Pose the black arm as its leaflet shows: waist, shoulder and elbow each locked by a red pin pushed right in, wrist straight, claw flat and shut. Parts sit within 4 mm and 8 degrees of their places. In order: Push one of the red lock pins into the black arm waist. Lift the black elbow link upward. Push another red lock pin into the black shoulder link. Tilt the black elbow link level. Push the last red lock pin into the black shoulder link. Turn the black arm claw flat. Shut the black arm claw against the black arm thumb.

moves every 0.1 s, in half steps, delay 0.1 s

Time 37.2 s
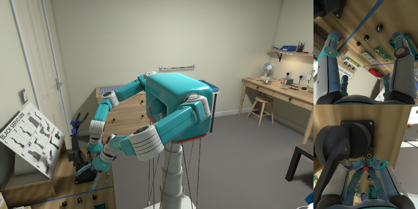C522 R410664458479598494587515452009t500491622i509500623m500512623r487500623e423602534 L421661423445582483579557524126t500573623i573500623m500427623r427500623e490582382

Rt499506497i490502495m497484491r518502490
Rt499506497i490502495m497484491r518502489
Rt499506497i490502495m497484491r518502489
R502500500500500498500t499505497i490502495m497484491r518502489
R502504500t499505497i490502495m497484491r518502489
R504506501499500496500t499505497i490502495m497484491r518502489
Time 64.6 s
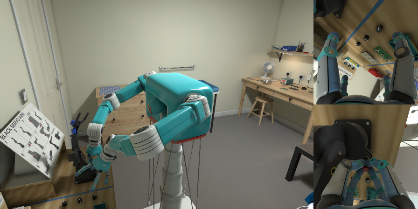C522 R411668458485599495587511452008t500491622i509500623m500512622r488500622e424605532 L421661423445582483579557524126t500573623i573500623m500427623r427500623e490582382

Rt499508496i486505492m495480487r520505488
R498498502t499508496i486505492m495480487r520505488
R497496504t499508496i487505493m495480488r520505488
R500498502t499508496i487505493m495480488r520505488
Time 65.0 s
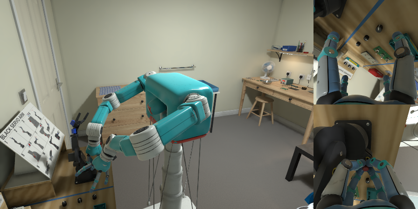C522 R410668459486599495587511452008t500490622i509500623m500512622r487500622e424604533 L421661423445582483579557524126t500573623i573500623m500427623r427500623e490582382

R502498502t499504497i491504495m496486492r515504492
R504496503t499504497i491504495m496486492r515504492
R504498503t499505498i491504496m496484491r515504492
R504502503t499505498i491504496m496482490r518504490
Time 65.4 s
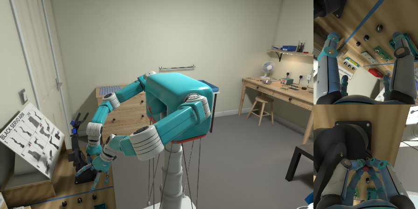C522 R410668459485599495587511452009t500490622i509500623m500512622r487500623e424605533 L421661423445582483579557524126t500573623i573500623m500427623r427500623e490582382

R502504502t499505498i491504496m496482490r518504490
R502506502t499506497i489504494m496481489r519504490
Rt499508496i486504493m496480488r519504489
R500504500t499509495i485504491m496479487r520504488
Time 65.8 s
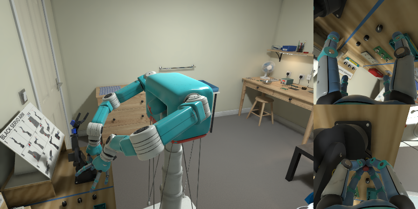C522 R410668459485599495587511452008t500490622i509500623m500512622r488500623e424605533 L421661423445582483579557524126t500573623i573500623m500427623r427500623e490582382

R501502504t499509495i485504491m496480488r520504488
R503502505t499509495i485504491m496480488r520504488
R503500505t499509495i485505491m496480488r520505488
R506498503t499509495i485505491m495480488r520505488
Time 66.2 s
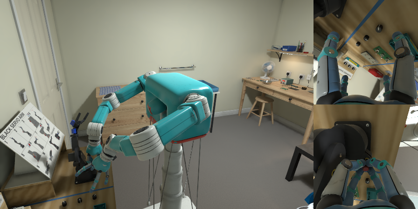C522 R410668459485599495587511452008t500490622i509500623m500512622r488500623e424605534 L421661423445582483579557524126t500573623i573500623m500427623r427500623e490582382

Rt499509495i485505491m495480488r520505488
Rt499507496i489505493m495483490r517505490
R504496501t499505497i490504495m496485492r516504492
R504500499t499507496i488505493m496482489r517504490
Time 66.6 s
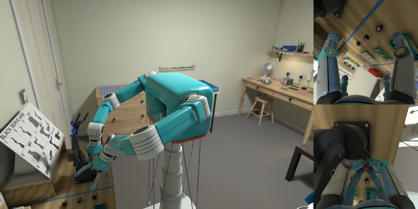C522 R411668460485599495587511452008t500490622i509500623m500512622r488500623e424605534 L421661423445582483579557524126t500573623i573500623m500427623r427500623e490582382

R502502498t499505498i491504496m496483491r515504492
R502502500t499505497i490504494m496482489r517504490
R502504502t499507496i488504493m496481488r519504489
R500504502t499509495i486504492m496479486r521504487
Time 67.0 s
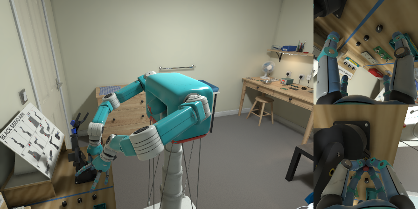C522 R411668459485599495587511452008t500490622i509500623m500512622r488500622e424605534 L421661423445582483579557524126t500573623i573500623m500427623r427500623e490582382

R500500500t499509495i485504491m496480487r520504488
R502500498t499509495i485505491m496481488r520504488
R504502499t499509495i485505491m496481488r520504488
R504502501t499509495i485505492m495480488r520505488
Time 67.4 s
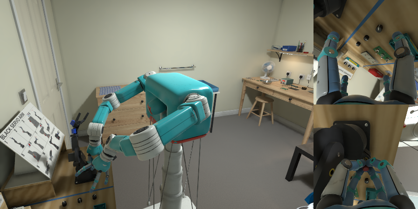C522 R411668459485599495587511452008t500490622i509500623m500512622r488500622e424605533 L421661423445582483579557524126t500573623i573500623m500427623r427500623e490582382

R502504502t499509495i485505492m495480488r520505488
Rt499509495i486505492m495480488r520505488
R502504500t499509496i486505492m495480488r520505488
R502502498t499508496i486505492m495480488r520505488
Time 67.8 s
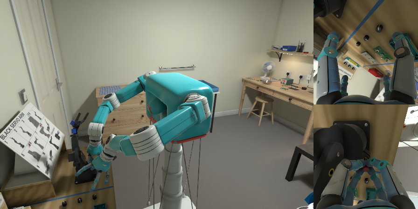C522 R411668459485599495587511452008t500491622i509500623m500512622r488500622e424605534 L421661423445582483579557524126t500573623i573500623m500427623r427500623e490582382

Rt499508496i486505492m495480488r520505488
Rt499508495i486505492m495480488r520505488
R502504500500500500500t499508495i486505492m495480488r520505488
Rt499508495i486505492m495480488r520505488
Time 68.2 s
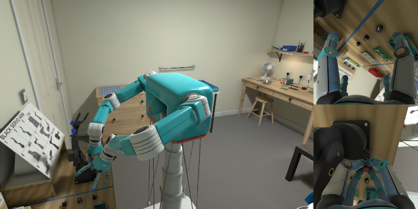C522 R411668459485599495587511452008t500491622i509500623m500512622r488500622e424605533 L421661423445582483579557524126t500573623i573500623m500427623r427500623e490582382

Rt499508496i486505492m495480488r520505488
R502504498t499508496i486505492m495480488r520505488
R500502498t499508496i486505492m495480488r520505488
Rt499508496i486505492m495480488r520505488
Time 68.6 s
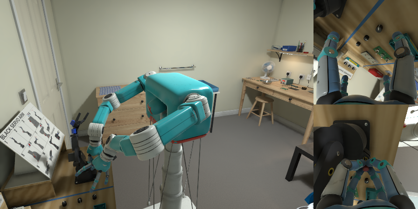C522 R411668459485599495587511452008t500490622i509500623m500512622r488500622e424605533 L421661423445582483579557524126t500573623i573500623m500427623r427500623e490582382

R502502500t499508496i486505492m495480488r520505488
R502504500t499508496i486505492m495480488r520505488
Rt499508496i486505492m495480488r520505488
Rt499508496i486505493m495480488r520505488
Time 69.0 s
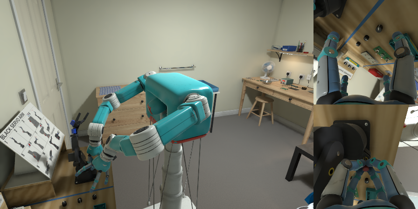C522 R411668459485599495587511452008t500491622i509500623m500512622r488500622e424605533 L421661423445582483579557524126t500573623i573500623m500427623r427500623e490582382

R503502496t499508496i486505493m495480488r520505488
R500500498t499508496i486505493m495480488r520505488
R500502500t499508496i486505492m495480488r520505488
Rt499508496i486505492m495479487r520505488
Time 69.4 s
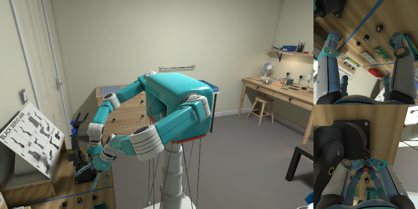C522 R411668459485599496587511452008t500491622i509500623m500512623r488500622e424605533 L421661423445582483579557524126t500573623i573500623m500427623r427500623e490582382

R502504500t499508496i486505492m495480487r520505488
R502506500t499508496i486505492m495480487r520505488
R500506498t499508496i486505493m495480488r520505488
R499502496t499508496i487505493m495480488r520505488
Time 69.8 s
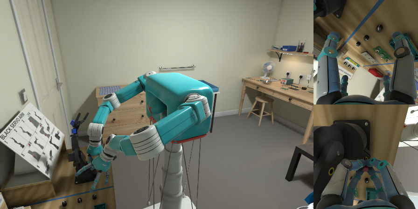C522 R411668459485599495587511452008t500491622i509500623m500512622r488500622e424605533 L421660423445582483579557524126t500573623i573500623m500427623r427500623e490582382

R500502500t499508496i487505493m495480488r520505488
Rt499508496i486505493m495480488r520505488
Rt499508496i487505493m495480488r520505488
R502504500t499508496i487505493m495480488r520505488
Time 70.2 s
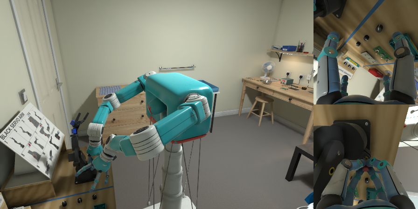C522 R411668459485599496587511452008t500491622i509500623m500512622r488500623e424605533 L421661423445582483579557524126t500573623i573500623m500427623r427500623e490582382

Rt499508496i487505493m495480488r520505488
R500502498t499508496i487505493m495480488r520505488
R496500497t499508496i487505493m495480488r520505488
R497502495t499508496i487505493m495480488r520505488
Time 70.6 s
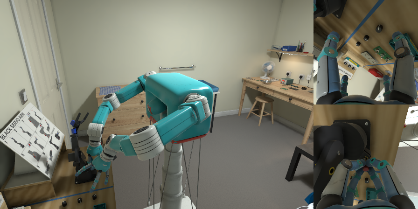C522 R411668458485599496587511452008t500491622i509500623m500512622r488500623e424605532 L421661423445582483579557524126t500573623i573500623m500427623r427500623e490582382

R497500495t499508496i487505493m495480487r520505488
R496498497t498508496i487505493m495480488r520505488
R496500499t498508496i487505493m495479487r520505488
R498498502t498508496i487506493m495480488r520505488
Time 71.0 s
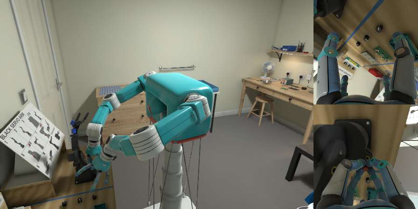C522 R410668458485599496587511452008t500490622i509500623m500512622r487500623e425605532 L421661423445582483579557524126t500573623i573500623m500427623r427500623e490582382

R499498504t498508496i487506493m495480488r520505488
R499500504t498508496i487506493m495480487r520505488
R502502502t499507496i488505494m495481489r519505489
R502504500t499508495i486505492m495480487r520505487
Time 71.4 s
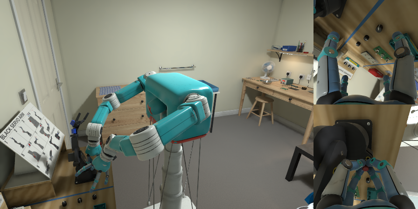C522 R410668458485599495587511452008t500490622i509500623m500512622r488500623e424605532 L421661423445582483579557524126t500573623i573500623m500427623r427500623e490582382

Rt499508495i486505492m495480488r520505488
R502504502t499508495i486505492m495480488r520505488
R499500504t499508496i486505493m495480488r520505488
R499500506t499508496i487505493m495480488r520505488
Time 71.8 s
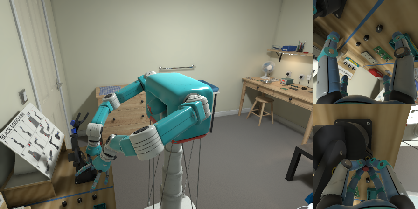C522 R410668458485599495587511452008t500490622i509500623m500512622r488500622e424605532 L421661423445582483579557524126t500573623i573500623m500427623r427500623e490582382

R499500506t499508496i486505492m495480488r520505488
R499498504t499508496i486505492m495480488r520505488
R499498504t499508495i486505492m495480488r520505488
Rt499508495i486505492m495480488r520505488
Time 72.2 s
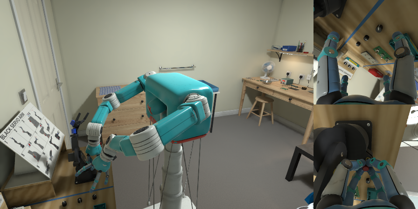C522 R410668459485599495587511452008t500490622i509500623m500512622r488500622e424605533 L421661423445582483579557524126t500573623i573500623m500427623r427500623e490582382

R503496505t499506497i489505494m495483490r517505490
R504498503t499505498i490505495m495485492r515505492
R502502500t499505497i491504495m496486492r514504492
R502504500t499505497i491504495m496484491r515504492
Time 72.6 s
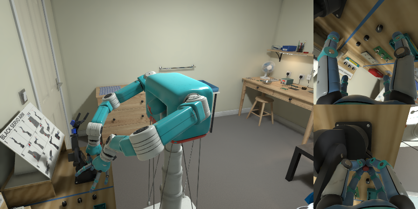C522 R410668459485599495587511452009t500490622i509500623m500512622r487500622e424605533 L421661423445582483579557524126t500573623i573500623m500427623r427500623e490582382

R502504500t499507496i489504494m496481489r519504489
R502504500t499508496i487504493m496479488r521504488
Rt499509495i485504491m496479487r521504487
R502500502t499509495i485504491m496481488r520504488
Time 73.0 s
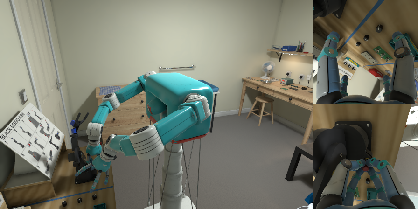C522 R410668459485599495587511452008t500490622i509500623m500512622r488500622e424605533 L421661423445582483579557524126t500573623i573500623m500427623r427500623e490582382

R501500504t499509495i485504491m496481488r520504488
Rt499509495i485504491m495481488r520504488
R506498503t499509495i485504491m495481488r520504488
Rt499509495i485505491m495481488r520504488
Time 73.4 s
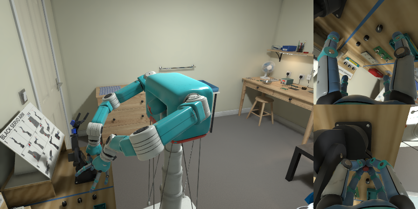C522 R410668460485599495587511452008t500490622i509500623m500512622r488500622e424605534 L421661423445582483579557524126t500573623i573500623m500427623r427500623e490582382

R504498503t499507497i488505494m495483491r517504491
R504496503t499505498i491504496m496486493r514504493
R504500503t499505497i491504495m496486492r515504492
R504502501t499505497i491504495m496482489r518504490
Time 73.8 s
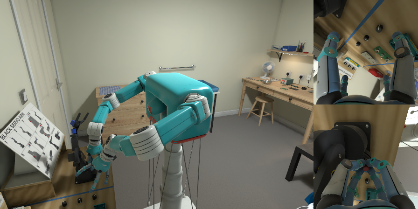C522 R411668460485599495587511452009t500490622i510500623m500512623r487500623e424605534 L421661423445582483579557524126t500573623i573500623m500427623r427500623e490582382

R502504500t499506497i490504495m496481489r519504489
Rt499507496i488504493m496480487r519504488
R500504502t499509495i485504491m496480487r519504488
R500504500t499509495i484504491m496480488r520504489
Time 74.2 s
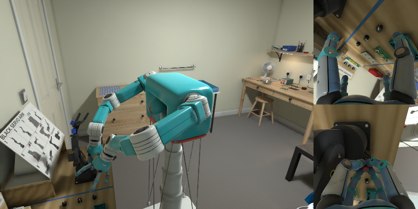C522 R411668460485599495587511452008t500490622i509500623m500512622r488500622e424605534 L421661423445582483579557524126t500573623i573500623m500427623r427500623e490582382

R500506500t499509495i485504491m496481488r520504489
Rt499509495i485505491m495481488r520504488
R502504502t499509495i485505491m495481488r520505488
Rt499509495i485505491m495481488r520505488
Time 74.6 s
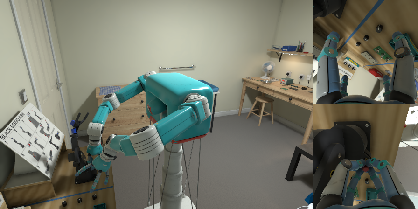C522 R411668460485599495587511452008t500490622i509500623m500512622r488500622e424605534 L421661423445582483579557524126t500573623i573500623m500427623r427500623e490582382

Rt499509495i485505491m495481488r520505488
Rt499509496i485505492m495481489r520505489
R500506502t499509496i485505492m495481489r520505489
Rt499509495i486505491m495480488r520505488
R502504502t499509495i485505491m495480488r520505488
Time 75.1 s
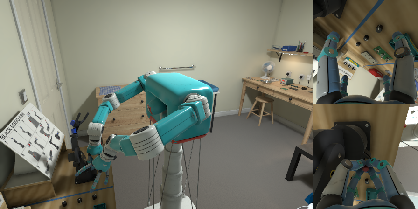C522 R411668460485599495587511452008t500491622i509500623m500512622r488500622e424605534 L421661423445582483579557524126t500573623i573500623m500427623r427500623e490582382

R502502502t499509495i485505492m495480488r520505489
Rt499509495i486505492m495480488r520505488
R504500501t499509495i486505492m495480488r520505489
R506498499t499509495i485505491m495480488r520505488
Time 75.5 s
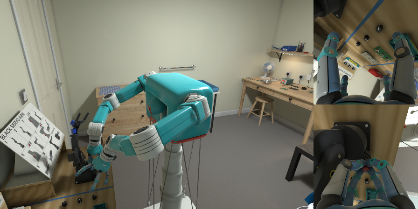C522 R411668460485599495587511452008t500491622i509500623m500512622r488500622e424605534 L421661423445582483579557524126t500573623i573500623m500427623r427500623e490582382

Rt499509495i486505492m495480488r520505489
Rt499509495i486505492m495480488r520505489
Rt499509495i486505492m495480488r520505488
Rt499508495i486505492m495480488r520505488
R502496500t499508495i486505491m495480487r520505488
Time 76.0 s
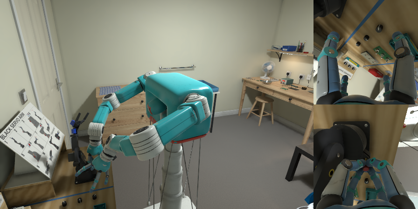C522 R411668460485599495587511452008t500491622i509500623m500512623r488500623e424605534 L421661423445582483579557524126t500573623i573500623m500427623r427500623e490582382

R502492500t499509495i486505492m495480487r520505488
R502488498t499506496i489505494m495482489r517505490
R502480498t499505498i491504496m496486493r514504493
R503478496t499505498i491504496m496485492r514504493
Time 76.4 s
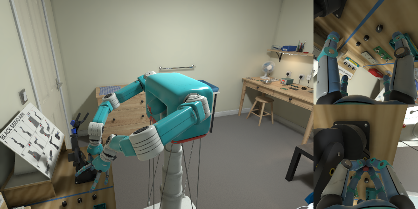C522 R412667459485599495587511452009t500490622i509500623m500512622r487500623e423604534 L421661423445582483579557524126t500573623i573500623m500427623r427500623e490582382

R500482498t499505498i491504495m496483490r517504491
R502488498t499505497i490504495m496482489r518504489
Rt499505497i490504495m496482490r518504490
Rt499506497i490504495m496482490r517504490
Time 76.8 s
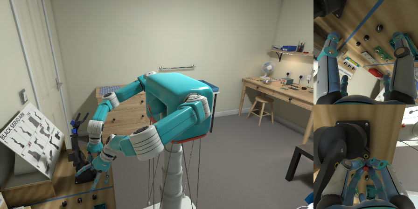C522 R412664459485599495587511452009t500490622i510500623m500512622r488500623e423603534 L421661423445582483579557524126t500573623i573500623m500427623r427500623e490582382

Rt499506497i490504495m496483490r516504491
Rt499506497i490504495m496483490r516504491
R500500502t499506497i490504495m496483490r517504491
R498502500502500500500t499506497i490504495m496483490r517504491
R496504499504500499500t499506497i490504495m496483490r517504491
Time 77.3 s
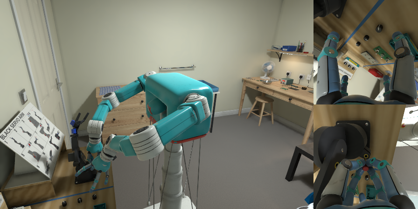C522 R411665459485599496587511452009t500490622i510500623m500512623r487500623e423603533 L421661423445582483579557524126t500573623i573500623m500427623r427500623e490582382

R496504499t499506497i490504495m496483490r517504490
R496506499502500498500t499506497i490504495m496483490r517504490
R498508500t499506497i490504495m496483490r517504490
R500508500502500500500t499506497i490504495m496483490r516504491
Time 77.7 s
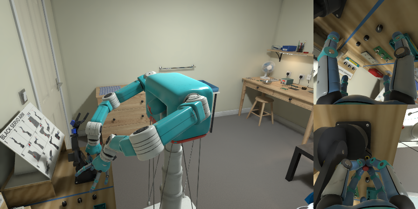C522 R410666459486599498587511452009t500490622i510500623m500512623r488500623e425604531 L421661423445582483579557524126t500573623i573500623m500427623r427500623e490582382

R502508500t499506497i490504495m496483490r516504491
R502508500t499506497i490504495m496483490r516504491
R502510500t499506497i490504495m496483490r517504491
R502510502t499506497i489504494m496483490r517504491
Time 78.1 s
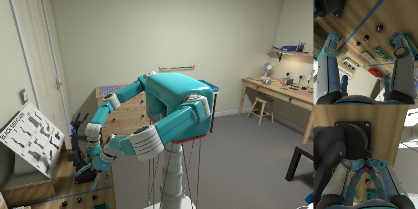C522 R410668458486599498587512453009t500490622i510500623m500512622r488500623e425604531 L421661423445582483579557524126t500573623i573500623m500427623r427500623e490582382

R502514502t499508496i487504493m496482489r518504490
R500498502t499509495i485504491m496480488r519504489
Rt499509495i485504491m495480488r520505489
Rt499509495i485504491m495481488r520505488
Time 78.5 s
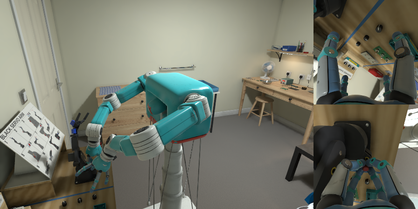C522 R410668458486599499587512453008t500490622i509500623m500512622r488500623e425604531 L421661423445582483579557524126t500573623i573500623m500427623r427500623e490582382

Rt499509494i485504491m495481488r520505488
Rt499509495i485505491m495481488r520505488
Rt499509495i485505491m495481488r520505488
R502500502t499508496i487505493m495482490r518505490
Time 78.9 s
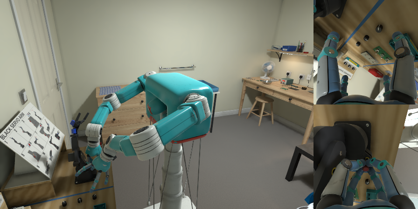C522 R410668458486599499587512453008t500490622i509500623m500512622r488500623e425605531 L421661423445582484579557524126t500573623i573500623m500427623r427500623e490582382

Rt499509495i485505491m495481488r520505488
R502502502t499509495i485505491m495481488r520505488
R502504502t499509495i485505491m495480488r520505488
Rt499509495i485505491m495481488r520505488
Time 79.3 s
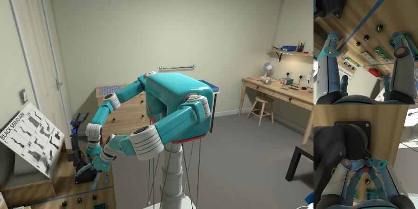C522 R410668458486599498587512453008t500490622i509500623m500512622r488500623e425605531 L421661423445582483579557524126t500573623i573500623m500427623r427500623e490582382

Rt499509495i485505491m495481488r520505488
Rt499509495i485505491m495481488r520505488
R499500504t499509495i485505491m495481488r520505488
Rt499509495i485505491m495481488r520505488
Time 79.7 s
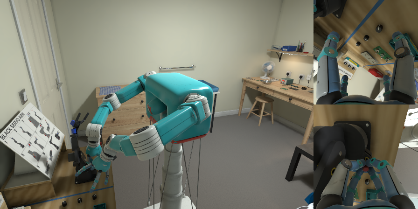C522 R410668459486599498587512453008t500490622i509500623m500512622r488500622e425605531 L421661423445582483579557524126t500573623i573500623m500427623r427500623e490582382

R504500501t499509495i485505491m495481488r520505488
R504498499t499509495i486505491m495481488r520505488
R502498498t499509495i486505491m495481488r520505488
R500496500t499509495i486505491m495481488r520505488
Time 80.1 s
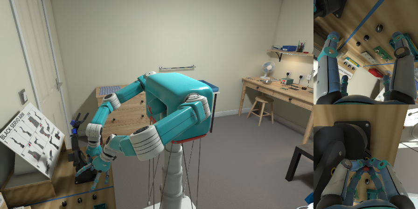C522 R410668458486599499587512453008t500490622i509500623m500512622r488500622e425605531 L421661423445582483579557524126t500573623i573500623m500427623r427500623e490582382

R498496500t499509495i486505492m495481488r520505488
R500498500t499507496i489505494m495483490r517505490
R502502500t499505498i491504496m496486493r514504493
R502504500t499505498i491504496m496486493r514504493
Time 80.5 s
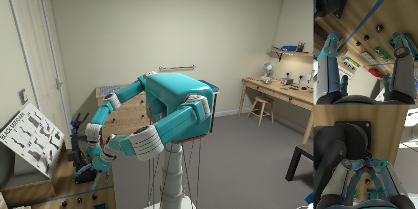C522 R410668458486599499587512453009t500490622i509500623m500512623r488500623e425605530 L421661423445582483579557524126t500573623i573500623m500427623r427500623e490582382

R502506502t499506497i490504495m496483490r517504491
R500506502t499507496i487505493m496479487r520504488
R497504504t499509495i485505492m496478486r521504487
R499500506t499509495i485505491m496479487r520505488
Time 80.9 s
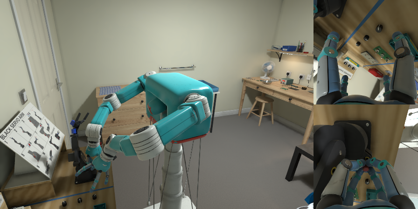C522 R410668458486599498587512453008t500490622i509500623m500512622r488500622e425605530 L421661423445582483579557524126t500573623i573500623m500427623r427500623e490582382

R501502506t499509495i485505491m496480488r520505488
Rt499509495i485505491m495480488r520505488
R502504502t499509495i485505491m495480488r520505488
R500506502t499509495i485505491m495480488r520505488
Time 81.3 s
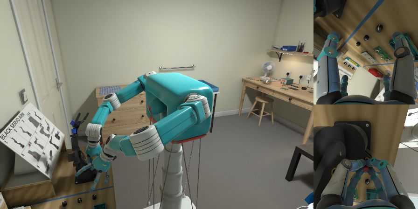C522 R410668458486599498587512453008t500490622i509500623m500512623r488500622e425605531 L421661423445582483579557524126t500573623i573500623m500427623r427500623e490582382

Rt499509495i485505492m495480488r520505489
R501504506t499509495i485505492m495480488r520505488
R501502506t499509495i485505492m495480488r520505488
Rt499509495i485505491m495480488r520505488
